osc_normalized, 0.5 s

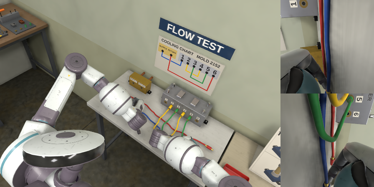R 666 -348 14, -6 -87 -49, 99 -10 6, 12, tips 20 35 153, 23 81 155, 9 54 93. L 721 166 14, 12 87 -48, -99 11 -6, 12, tips 20 -35 153, 23 -81 155, 8 -54 93. Base. Camera 25 -362 1080, 57 37 -74, 60 -80 7

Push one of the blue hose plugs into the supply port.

[0.003, 0.005, -0.013, 0.000, 0.000, 0.000, 1.00, 0.003, 0.048, 0.002, 0.009, -0.059, 0.003, 0.000, 0.000, 0.000, -0.002, -0.002, -0.014, 0.000, 0.000, 0.000, 1.00, -0.003, -0.048, 0.003, 0.008, 0.052, 0.002, 0.000, 0.000, 0.000, 0.000, 0.000, 0.000]
